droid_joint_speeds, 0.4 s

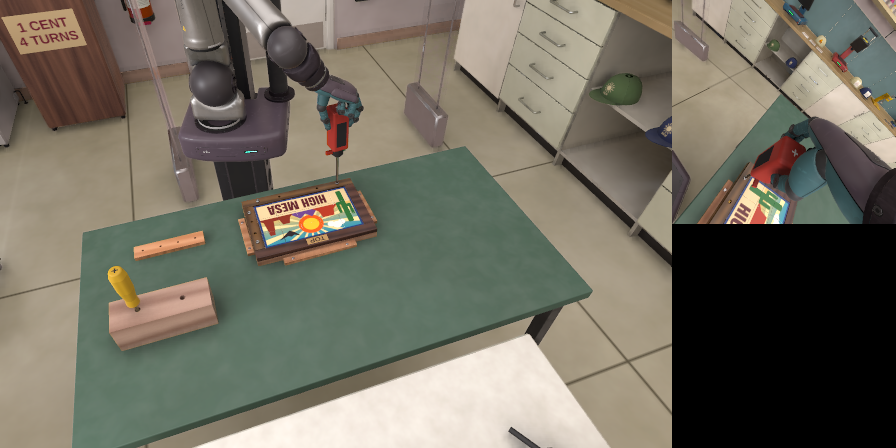R joints 3 -1 46 117 43 57 -91, 227 317 1063, 1 0 -100, -38 92 0, 35, tips 13 21 124, 24 71 126, 7 72 125, -10 43 56, -22 42 51. Torso joints 657. Base. Camera 1136 291 1675, -69 1 -73, 2 100 0

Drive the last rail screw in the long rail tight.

[0.00, 0.00, 0.00, 0.00, 0.00, 0.00, 0.00, 0.79, 0.000, 0.000, 0.000, 0.000, 0.000, 0.000, 0.000, 0.000, 0.000, 0.000, 0.000, 0.000, 0.000, 0.000, 0.000, 0.000, 0.000, 0.000, 0.000]
